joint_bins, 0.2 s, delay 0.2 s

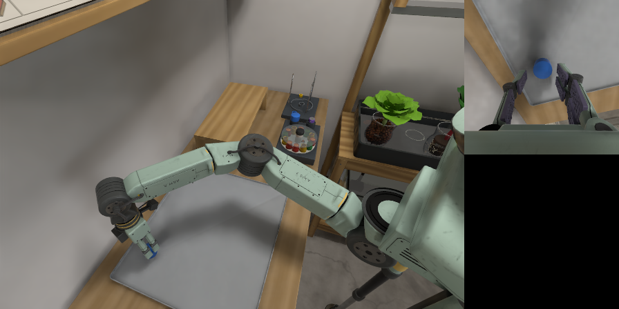R joints -3 106 -95 68 -73 92 158, 721 381 66, -1 0 -100, -100 -4 1, 55. Torso joints 618. Base. Camera 295 427 762, 49 -51 -71, -74 -67 -3

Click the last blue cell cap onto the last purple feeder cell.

128 128 128 129 128 127 129 116 128 128 128 128
